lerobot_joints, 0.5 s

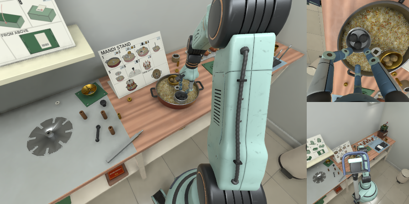R joints 34 27 100 7 50 -19, 400 -265 102, -4 5 -100, 94 -33 -5, 45, tips 0 -23 147, 16 17 157, -39 22 147. Torso joints 286. Base. Head -32 52. Camera 36 170 670, 52 -33 -79, -53 -85 0
{"j1.pos": 33.7, "j2.pos": 27.3, "j3.pos": 100.3, "j4.pos": 7.1, "j5.pos": 50.1, "j6.pos": -18.9, "grip.pos": 31, "thumb_x.pos": 0.0, "thumb_y.pos": -22.9, "thumb_z.pos": 146.8, "index_x.pos": 16.0, "index_y.pos": 16.9, "index_z.pos": 156.5, "middle_x.pos": -39.0, "middle_y.pos": 22.3, "middle_z.pos": 146.8, "t1.pos": 285.9, "forward.pos": 0.0, "left.pos": 0.0, "turn_left.pos": 0.0, "pan.pos": -32.0, "tilt.pos": 51.9}

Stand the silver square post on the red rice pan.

{"j1.pos": 33.7, "j2.pos": 27.3, "j3.pos": 100.3, "j4.pos": 7.1, "j5.pos": 50.1, "j6.pos": -18.9, "grip.pos": 100, "thumb_x.pos": 0.0, "thumb_y.pos": -82.1, "thumb_z.pos": 146.7, "index_x.pos": 70.5, "index_y.pos": 41.3, "index_z.pos": 146.4, "middle_x.pos": -71.0, "middle_y.pos": 40.8, "middle_z.pos": 146.9, "t1.pos": 285.9, "forward.pos": 0.0, "left.pos": -0.1, "turn_left.pos": 0.0, "pan.pos": -31.9, "tilt.pos": 51.9}
